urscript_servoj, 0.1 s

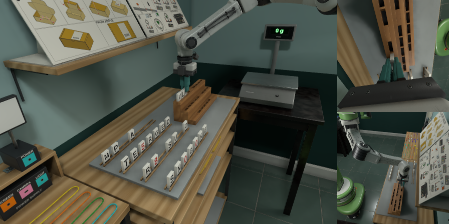R joints 68 94 -121 100 89 -59 -51, 792 -271 142, 0 0 -100, -99 12 0, 9. Torso joints 549. Base. Camera 511 656 520, 33 -83 -46, -94 -35 -4
servoj([1.1856, 1.6454, -2.1137, 1.7533, 1.5475, -1.0210, -0.8941])
rq_move(231)
set_torso([0.549])
set_base([0.000, 0.000, 0.0000])

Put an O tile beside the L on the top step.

servoj([1.1850, 1.6448, -2.1140, 1.7521, 1.5480, -1.0218, -0.8946])
rq_move(190)
